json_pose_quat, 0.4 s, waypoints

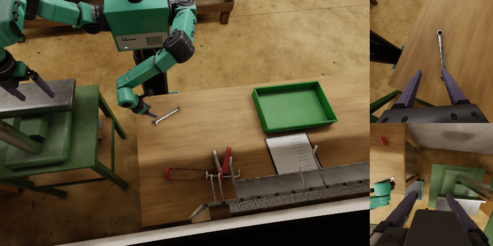R 459 -341 418, 0 0 -100, 0 -100 0, 80. L 361 -8 49, -17 37 -91, 90 43 0, 52. Camera 899 69 1018, -42 7 -90, 14 99 1
{"right": {"position": [0.459, -0.341, 0.418], "rotation": [0.001, -1.000, 0.000, 0.001], "gripper": 0.080}, "left": {"position": [0.361, -0.008, 0.049], "rotation": [0.176, -0.524, -0.826, -0.112], "gripper": 0.052}}

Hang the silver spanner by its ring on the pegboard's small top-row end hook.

{"right": {"rotation": [0.000, -1.000, 0.000, 0.000]}, "left": {"position": [0.375, 0.055, 0.054], "rotation": [0.176, -0.520, -0.828, -0.110]}}
